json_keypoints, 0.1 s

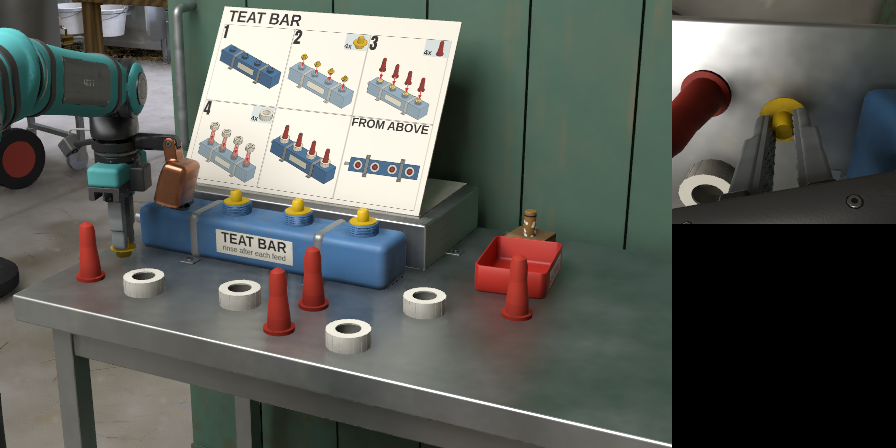R 581 262 42, 0 0 -100, 93 36 0, 16. Camera -518 -839 583, 79 52 -32, 55 -84 -1
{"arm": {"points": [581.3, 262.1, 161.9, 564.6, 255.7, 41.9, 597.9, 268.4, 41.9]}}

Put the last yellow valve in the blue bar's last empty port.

{"arm": {"points": [595.6, 259.4, 211.6, 581.3, 254.0, 91.6, 609.9, 264.9, 91.6]}}
